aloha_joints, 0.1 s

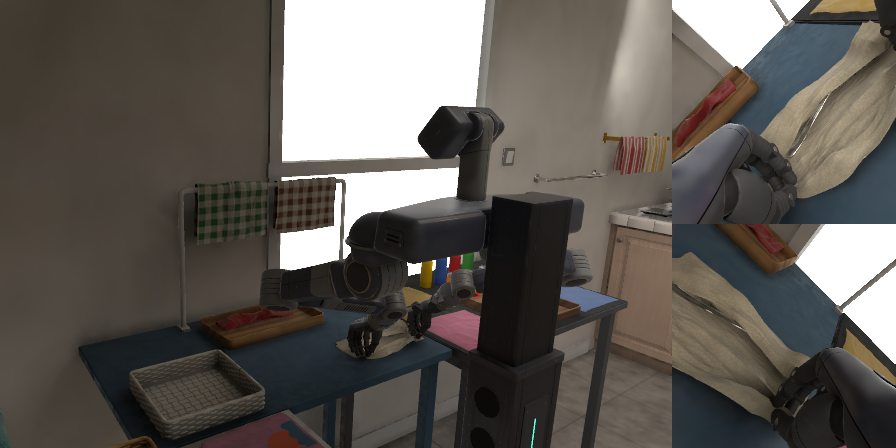R joints 91 70 -125 120 21 -40 49, 396 -258 18, 9 1 -100, 98 18 9, 0, tips 16 43 122, 20 57 125, 4 57 124, -13 54 122, -28 57 109. L joints 8 67 -112 106 19 -85 103, 385 -46 19, 9 0 -100, -98 17 -8, 0, tips 16 -43 122, 22 -56 124, 4 -55 123, -12 -52 121, -27 -55 109. Torso joints 564. Base. Camera -689 894 706, 78 -59 -22, -59 -80 4
[0.145, 1.163, -1.952, 1.854, 0.332, -1.489, 1.790, 0.00, 0.016, -0.043, 0.122, 0.022, -0.056, 0.124, 0.004, -0.055, 0.123, -0.012, -0.052, 0.121, -0.027, -0.055, 0.109, 1.588, 1.221, -2.177, 2.095, 0.369, -0.701, 0.862, 0.00, 0.016, 0.043, 0.122, 0.020, 0.057, 0.125, 0.004, 0.057, 0.124, -0.013, 0.054, 0.122, -0.028, 0.057, 0.109, 0.564, 0.000, 0.000, 0.000]

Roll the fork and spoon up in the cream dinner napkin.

[0.148, 1.175, -1.935, 1.864, 0.347, -1.496, 1.776, 0.00, 0.017, -0.053, 0.117, 0.021, -0.049, 0.122, 0.004, -0.053, 0.123, -0.012, -0.052, 0.121, -0.027, -0.054, 0.109, 1.576, 1.241, -2.155, 2.108, 0.397, -0.713, 0.862, 0.00, 0.017, 0.053, 0.118, 0.020, 0.049, 0.122, 0.004, 0.055, 0.123, -0.013, 0.054, 0.122, -0.028, 0.056, 0.109, 0.564, 0.000, 0.000, 0.000]
